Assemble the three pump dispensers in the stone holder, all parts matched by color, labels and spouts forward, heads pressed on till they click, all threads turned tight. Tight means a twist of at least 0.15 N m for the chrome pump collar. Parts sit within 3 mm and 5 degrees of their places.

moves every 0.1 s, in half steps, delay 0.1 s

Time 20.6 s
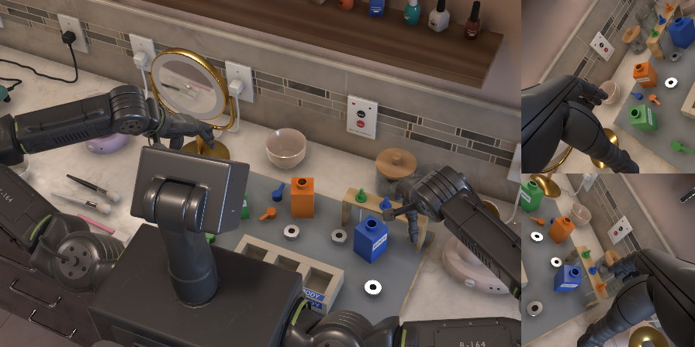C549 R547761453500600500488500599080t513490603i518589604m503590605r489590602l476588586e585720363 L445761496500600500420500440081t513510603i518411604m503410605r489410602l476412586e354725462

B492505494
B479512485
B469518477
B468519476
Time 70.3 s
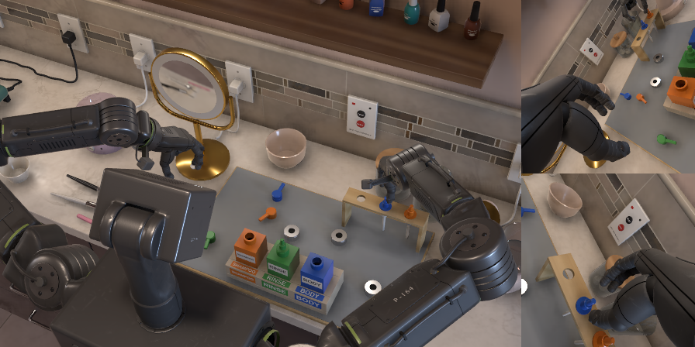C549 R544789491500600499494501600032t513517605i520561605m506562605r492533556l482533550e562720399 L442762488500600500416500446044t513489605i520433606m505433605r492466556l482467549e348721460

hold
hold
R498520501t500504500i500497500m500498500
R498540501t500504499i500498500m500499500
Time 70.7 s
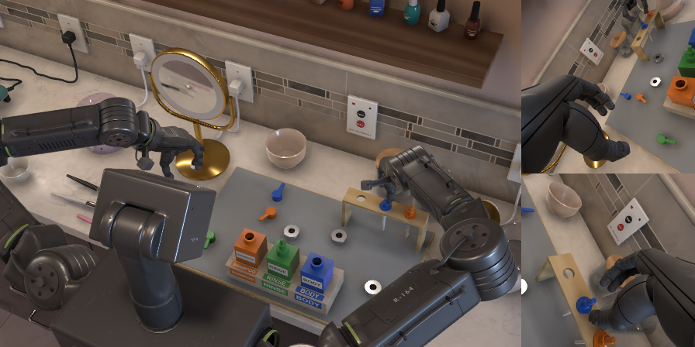C549 R544789491500600500494500600032t513517605i520561605m506562605r492533556l482533550e562720399 L442762488500600500416500446044t513489605i520433606m505433605r492466556l482467549e348721460

R498552501t500508498i500496499m499497499r500501498l500500498e499536513
R499548498t500501500i500499500m499500500r500501500l500500499e501536508
R499532498t500503500i500498500m500498500
Rt500506499i499497500m500497500r500500498l500500498
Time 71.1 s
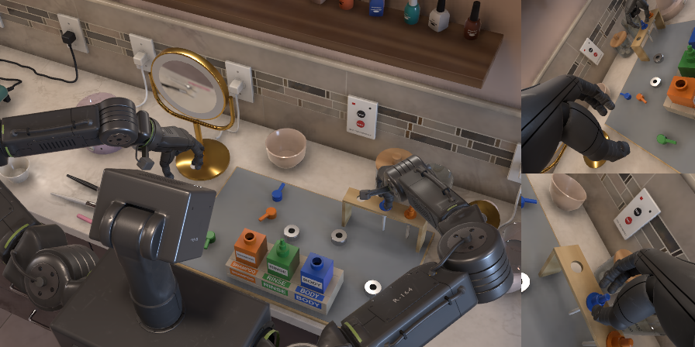C549 R544798492500600500494500600024t513522604i520558605m505560605r492534555l482533549e561725401 L442762488500600500416500446044t513489605i520433606m505433605r492466556l482467549e348721460

Rt500499500i499500500m500501500r500499500l500500501
Ri500501500m500499500
Rt500495501
Rt500500501i501498500
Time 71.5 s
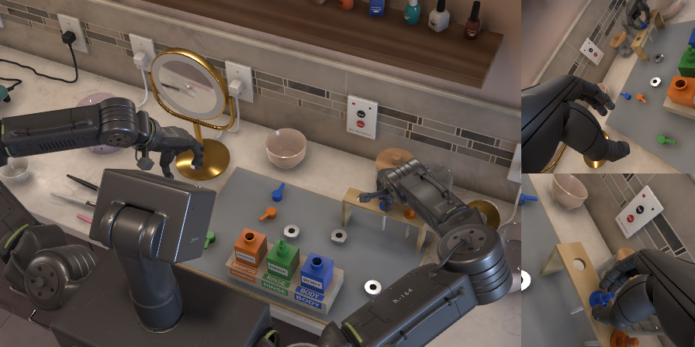C549 R544799492500600500494500600023t513523604i519558605m505559605r492533555l482533550e562726401 L442762488500600500416500446044t513489605i520433606m505433605r492466556l482467549e348721460

Rt500504500i500496500m500496500
Rt500505500i500496500
Rt500505500i500495500m500496500
Rt500504500i500496500m500496500
Rt500504500i500495500m500496500
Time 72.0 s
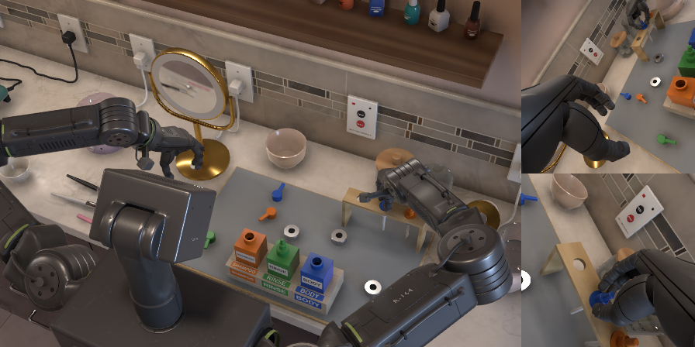C549 R544799492500600500494500600015t513526604i520553605m505555605r492533555l482533550e562726401 L442762488500600500416500446044t513489605i520433606m505433605r492466556l482467549e348721460

Rt500504500i500495500m500496500
Rt500502500i500495500m500496500
Ri500499500m500501500
Rt500506498i499498499m500499499l500500499
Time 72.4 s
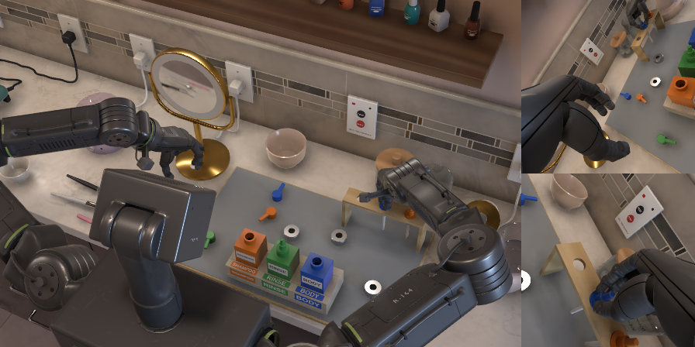C549 R544799492500600500494500600008t513528605i520549606m505551605r492533555l482533550e562726401 L442762488500600500416500446044t513489605i520433606m505433605r492466556l482467549e348721460

Rt501510496i499497498m500497498r500500498l500500498
Ri499496498l501500498
R501496497t501509497i499495498m500495498r500500497l501500498
R501480497t501508498l501500498
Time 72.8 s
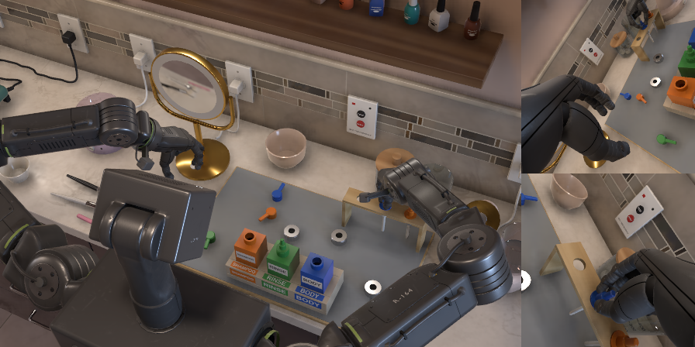C549 R544799492500600500494500600007t513530604i520549605m505551605r492533554l482533549e562726401 L442762488500600500416500446044t513489605i520433606m505433605r492466556l482467549e348721460

R499460498r500500498
R499432496m500496499r500500498l500500498
R499410496
R498392494500498500500r500500498l500500498e500454483
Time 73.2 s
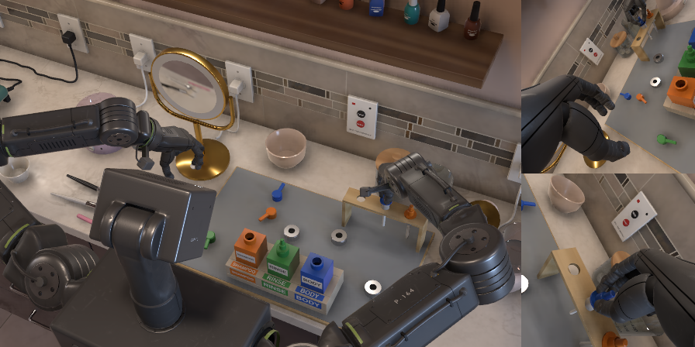C549 R544793492500600500494500600007t513530604i520549605m505551605r492533551l483533546e562724400 L442762488500600500416500446044t513489605i520433606m505433605r492466556l482467549e348721460

R492388490500494500500e499452481
R470402469500484500500
R446424446500472500500r499501499l500501499
R426450426500464500500
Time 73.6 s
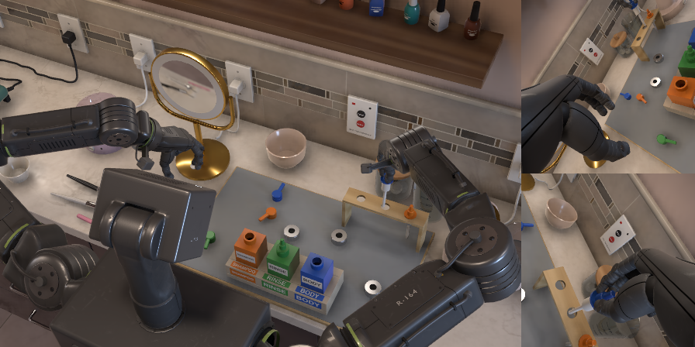C549 R542775490500600500491500600007t513530604i520549605m505551605r492533549l482533545e563716395 L442762488500600500416500446044t513489605i520433606m505433605r492466556l482467549e348721460

R418468416500462500500e516486453
R413482412498462501500e514490458
R411490410498462501500r500501499l500501499e512492461
R411496410498462501500e511498468
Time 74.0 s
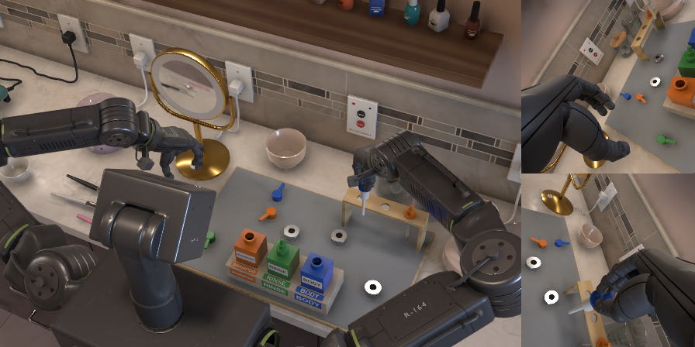C549 R529767477501600501469499595007t513530604i520549605m505551605r491534549l482534544e565712387 L442762488500600500416500446044t513489605i520433606m505433605r492466556l482467549e348721460

R412502412498462501500e509498473
R418508418498464501500
R428512427498468501500
R446520446499476503500m499495498r500501499
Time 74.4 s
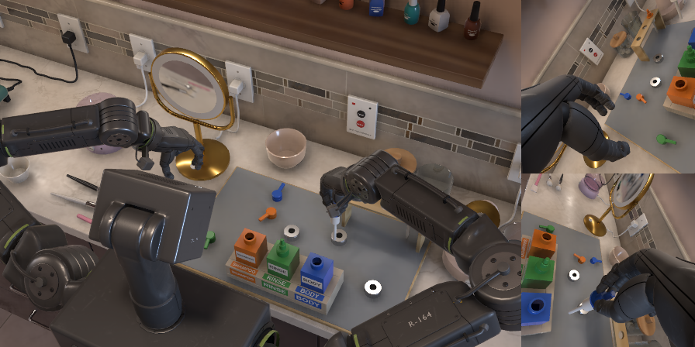C549 R513767462501600500449500586007t513530604i520549605m505551605r492535548l482535543e567711381 L442762488500600500416500446044t513489605i520433606m505433605r492466556l482467549e349721460

R465526465499482503500
R483520483
R494510491
hold
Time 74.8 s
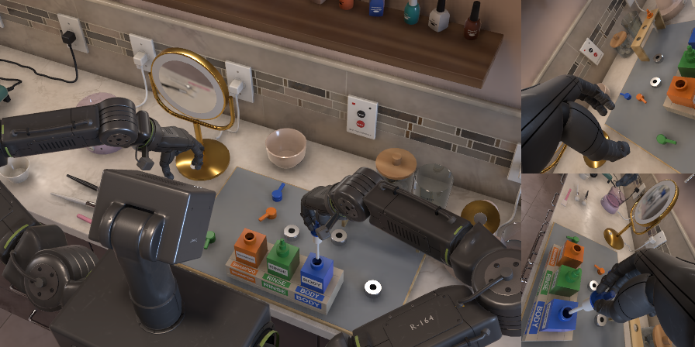C549 R506771455500600500439500579007t513530604i520549605m505550605r492535547l482535543e568713381 L442762488500600500416500446044t513489605i520433606m505433605r492466556l482467549e349721460

hold
hold
R499500496504500500500
R500502496508500499500
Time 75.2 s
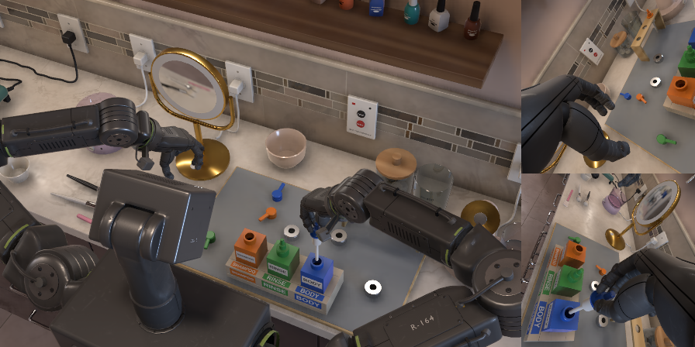C549 R506771455500600500438500579007t513530604i520549605m505550605r492535547l482535543e568714381 L442762488500600500416500446044t513489605i520433606m505433605r492466556l482467549e349721460

R500508494508500499500
R500516494
R499528496
R499538498
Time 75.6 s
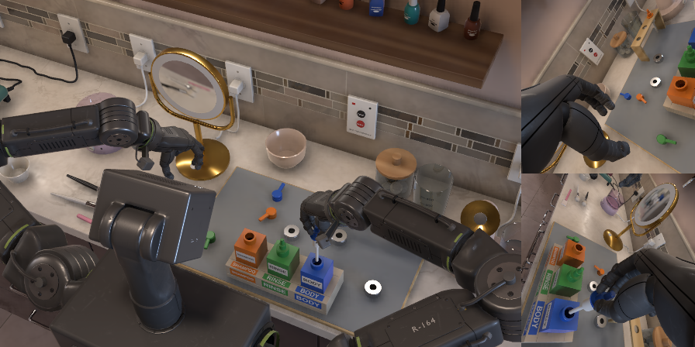C549 R506773454500600504438497579007t513530604i520549605m505550605r492535547l482535543e569715379 L442762488500600500416500446044t513489605i520433606m505433605r492466556l482467549e349721460

R499550498e500516515
R499558498e500518517
R499560498
R499556498
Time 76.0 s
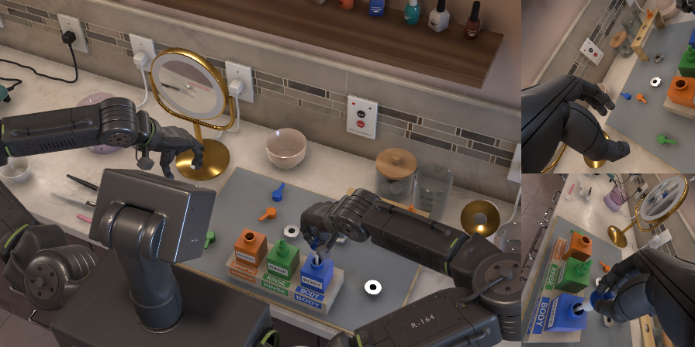C549 R506782455500600504438497579007t513530604i520549605m505550605r492535547l482535543e569717381 L442762488500600500416500446044t513489605i520433606m505433605r492466556l482467549e349721460

R499546496
R500538496
R501530497
R501526497
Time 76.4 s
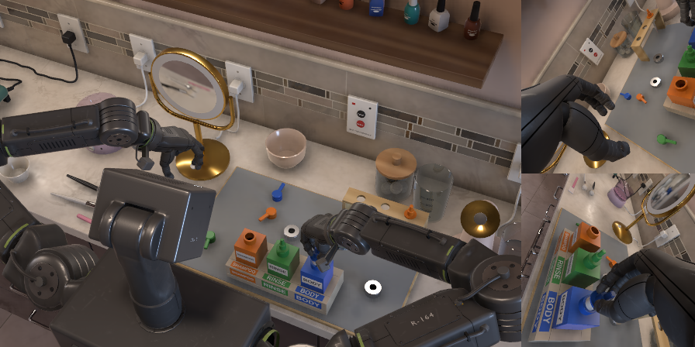C549 R506791454500600504438497579007t513530604i520549605m505550605r492535547l482535543e569722384 L442762488500600500416500446044t513489605i520433606m505433605r492466556l482467549e349721460

R499520498
R499514498
R499508498
Rt500508498r500501500
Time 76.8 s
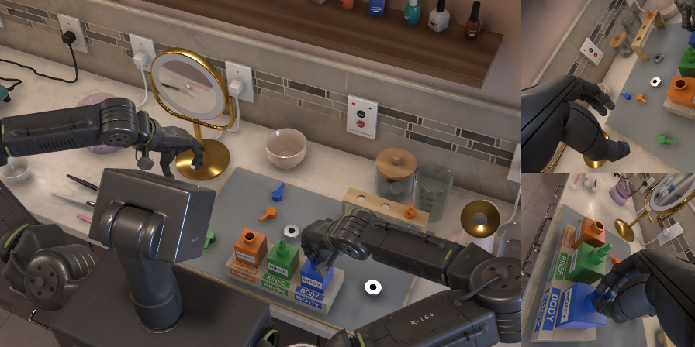C549 R506794455500600504438497579007t513530604i520549605m505550605r492535547l482535543e569724385 L442762488500600500416500446044t513489605i520433606m505433605r492466556l482467549e349721460

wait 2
R499500498500502500500t500504499i500498500m500498499
R499500498500504500500t501500500i500501500m500499500r500499500
R499498498500504500500t500499500m500501500
R500494496t500498500i500502500m500502500
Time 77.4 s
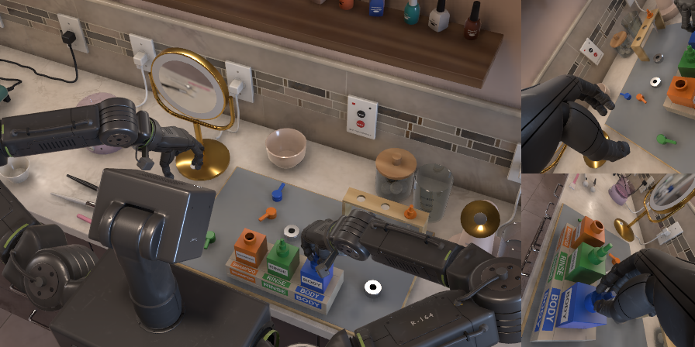C549 R506794455500600504439497579007t513529605i520549605m504550605r492536547l482535543e569725385 L442762488500600500416500446044t513489605i520433606m505433605r492466556l482467549e349720460

R500478496t500498500i500502500m500503500
R504460499500502500500t500497500i500503500m500503500
R520450512500510500500t500492500i500508500m500508500r500500502l500500501e497468488
R542450524500520500500t500490500i500510500m500508500r500499503l500498505
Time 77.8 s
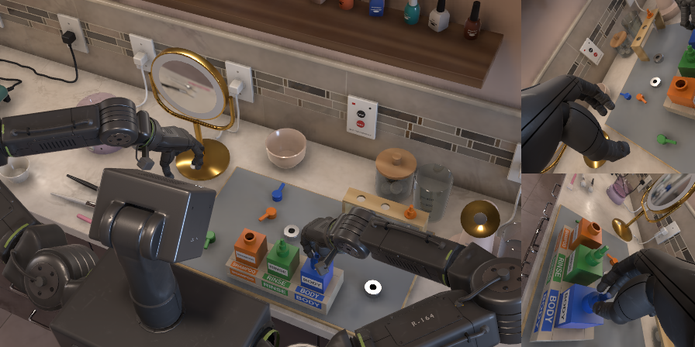C549 R506791455500600504440497580013t513527605i520552605m504553605r492535547l482535543e569723384 L442762488500600500416500446044t513489605i520433606m505433605r492466556l482467549e349721460

R567462540498530501500r500498504
R587476552498538501500m501503500r500499505l500499502
R598488558498542501500l501500501
R601494559498542501500r500501503l501500501e500500504
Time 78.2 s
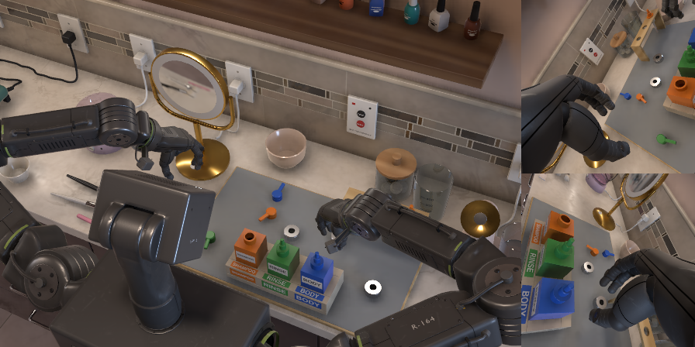C549 R516784461500600503454498589031t513518605i520561605m505561605r492534552l482533547e569720381 L442762488500600500416500446044t513489605i520433606m505433605r492466556l482467549e349721460

R601498559498542501500r500500502l501499502e496498512
R601500559500544500500l500500501e495500519
R601504559500544500500l500500501e492502524
R601508559499544498500l500500501
